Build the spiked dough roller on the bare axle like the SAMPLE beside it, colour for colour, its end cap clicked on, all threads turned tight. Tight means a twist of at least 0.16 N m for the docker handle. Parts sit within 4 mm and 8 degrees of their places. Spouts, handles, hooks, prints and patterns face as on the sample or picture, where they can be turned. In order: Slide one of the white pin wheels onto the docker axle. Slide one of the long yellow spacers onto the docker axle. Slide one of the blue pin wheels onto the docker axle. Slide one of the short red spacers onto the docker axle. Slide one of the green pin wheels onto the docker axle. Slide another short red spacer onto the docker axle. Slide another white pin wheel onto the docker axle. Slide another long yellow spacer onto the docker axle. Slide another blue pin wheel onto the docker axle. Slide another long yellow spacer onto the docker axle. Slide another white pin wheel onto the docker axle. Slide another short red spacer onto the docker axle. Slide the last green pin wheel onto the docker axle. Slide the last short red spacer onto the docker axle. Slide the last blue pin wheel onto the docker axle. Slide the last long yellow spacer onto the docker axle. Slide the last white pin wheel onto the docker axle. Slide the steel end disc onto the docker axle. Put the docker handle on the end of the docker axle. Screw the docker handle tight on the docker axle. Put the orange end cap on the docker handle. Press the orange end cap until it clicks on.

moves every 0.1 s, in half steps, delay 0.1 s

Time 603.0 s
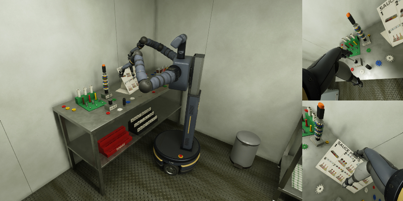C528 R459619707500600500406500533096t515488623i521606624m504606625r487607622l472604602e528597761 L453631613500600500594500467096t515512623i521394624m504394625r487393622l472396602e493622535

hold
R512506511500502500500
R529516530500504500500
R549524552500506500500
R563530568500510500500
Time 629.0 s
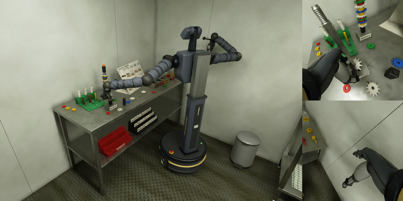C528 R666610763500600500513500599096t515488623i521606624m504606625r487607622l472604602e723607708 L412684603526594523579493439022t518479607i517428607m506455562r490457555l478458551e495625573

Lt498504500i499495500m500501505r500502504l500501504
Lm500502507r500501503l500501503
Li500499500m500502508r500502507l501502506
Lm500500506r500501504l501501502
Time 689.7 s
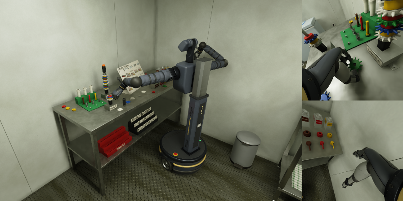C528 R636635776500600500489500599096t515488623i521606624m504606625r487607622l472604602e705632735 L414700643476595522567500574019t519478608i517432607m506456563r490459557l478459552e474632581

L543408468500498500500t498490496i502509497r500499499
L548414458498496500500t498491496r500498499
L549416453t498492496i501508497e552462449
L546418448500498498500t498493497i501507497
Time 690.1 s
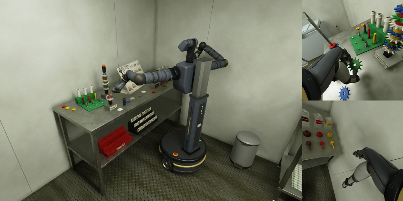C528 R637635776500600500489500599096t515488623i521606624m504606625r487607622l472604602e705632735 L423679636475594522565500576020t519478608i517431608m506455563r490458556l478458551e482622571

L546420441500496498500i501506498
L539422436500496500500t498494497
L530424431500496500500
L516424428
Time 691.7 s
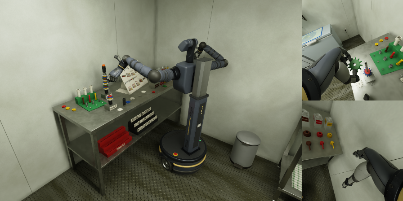C528 R637635775500600500489500599096t515488623i521606624m504606625r487607622l472604602e705632735 L422638596474595520561500579020t519478607i517431608m506455563r490457556l478458551e509610554

hold
L484500513502502499500
L467500525503502497500
L462504527503502495500
L467506525503502495500t497495498
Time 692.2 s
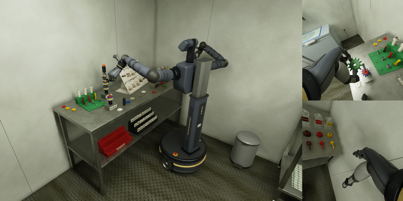C528 R637635775500600500489500599096t515488623i521606624m504606625r487607622l472604602e705632735 L419638599476595521561498579020t519478607i517431608m506455563r490457556l478458551e505610556

L480508514
L495514505500502500500
L500520500t498497498i501504498
L500522500t498498498i501503498m500500502r500501501l501500501
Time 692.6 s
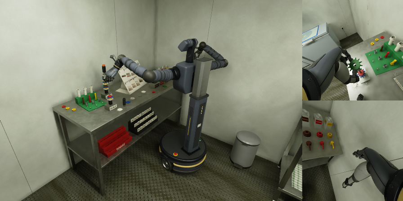C528 R637635776500600500489500599096t515488623i521606624m504606625r487607622l472604602e705632735 L414640602478595523562495578020t518478608i517431608m506455563r490457556l478458551e500612559

L500524500m500501503r500501503l501501502
L500524500
L500514500t499496498i500505499m500500501
Li500506498m500499499r499500499l500500499
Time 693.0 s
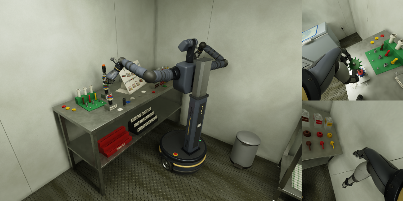C528 R637635776500600500489500599096t515488623i521606624m504606625r487607622l472604602e705632735 L414646602478595523563496578020t517478607i518430607m506456565r490458558l479459553e501612558

Lt499495498m500499498
Lr500499498l500499498
hold
Lm500500499r500499499
L500504500
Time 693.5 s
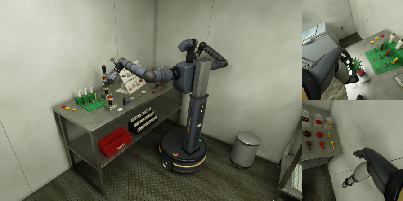C528 R637635776500600500489500599096t515488623i521606624m504606625r487607622l472604602e705632735 L414646603478595523563496578020t517478607i517430608m506455563r490457557l478458551e501612558

L500526500
L500550500
L500572500
L500584500
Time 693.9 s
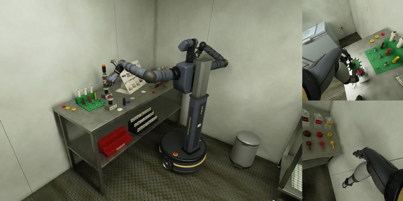C528 R637635776500600500489500599096t515488623i521606624m504606625r487607622l472604602e705632735 L414652603478595523563496578020t517478607i517430608m506455563r490457556l478458551e501612558

L500584500t500495498i501507498
L500576500t500494498i501508498
L500556500t500493498i502508497
L500534498
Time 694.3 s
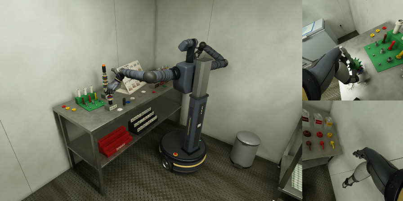C528 R637635775500600500489500599096t515488623i521606624m504606625r487607622l472604602e705632735 L414670603478595523563496578020t517478607i517430608m506455563r490457556l478458551e501613558

L500514498
Lt500495498i501507498
L500502500i500506498
Lt499496498i500505498
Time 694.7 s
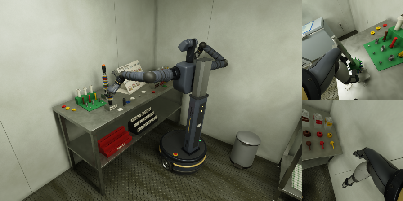C528 R637635776500600500489500599096t515488623i521606624m504606625r487607622l472604602e705632735 L414674602478595523563496578020t518478607i518430608m506455563r490457556l478458551e500613558

hold
Lt499497499i501504499m500500501r500500501l500500501
Lt499500499i500500499m500501505r500500503
Lt497504500i499495499m500499507r500504506l501502504
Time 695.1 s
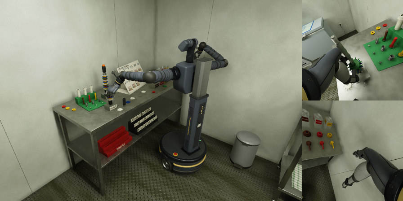C528 R637635776500600500489500599096t515488623i521606624m504606625r487607622l472604602e705632735 L414675603478595523563496578020t518478607i517430608m506455563r490457556l478458551e500613558

Lt498505500i499494499m500501509r500504506l501503507
Lt498505500i499494500m500501507r500502506
Lt500502500r500500504
L500498500r500499503l500500502
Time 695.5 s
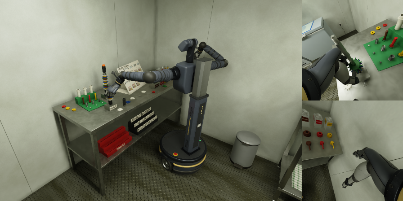C528 R637635775500600500489500599096t515488623i521606624m504606625r487607622l472604602e705632735 L414675603478595523563496578027t516482607i516424607m506456572r490461563l479461558e500613558

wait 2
Li500501500
hold
L503490497t500502500i500498500
L510476492i500498500
